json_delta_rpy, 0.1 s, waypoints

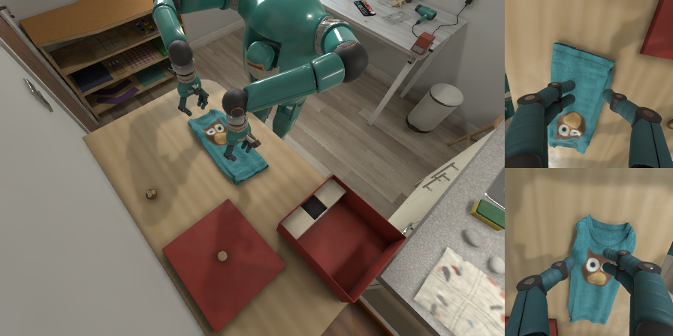R 490 -22 121, 0 -2 -100, -100 -1 0, 40, tips 0 -29 145, 12 28 146, -12 28 146. L 518 246 121, -1 1 -100, 100 0 -1, 40, tips 0 29 145, 12 -28 146, -12 -28 146. Base. Camera 821 573 799, -37 -32 -87, -68 74 1

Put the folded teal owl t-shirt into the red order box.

{"right": {"position": {"x": 3.4, "y": 8.3, "z": -1.4}, "rotation": {"roll": 0.0, "pitch": 0.0, "yaw": 5.8}, "grip": 0.31, "thumb": {"thumb_x": 0.0, "thumb_y": -0.1, "thumb_z": 0.0}, "index": {"index_x": 0.0, "index_y": 0.1, "index_z": -0.1}, "middle": {"middle_x": 0.0, "middle_y": 0.1, "middle_z": -0.1}}, "left": {"position": {"x": -10.5, "y": -8.2, "z": -1.5}, "rotation": {"roll": 0.0, "pitch": 0.0, "yaw": 6.1}, "grip": 0.31, "thumb": {"thumb_x": 0.0, "thumb_y": 0.1, "thumb_z": 0.0}, "index": {"index_x": 0.0, "index_y": 0.0, "index_z": -0.1}, "middle": {"middle_x": 0.0, "middle_y": -0.1, "middle_z": -0.1}}}
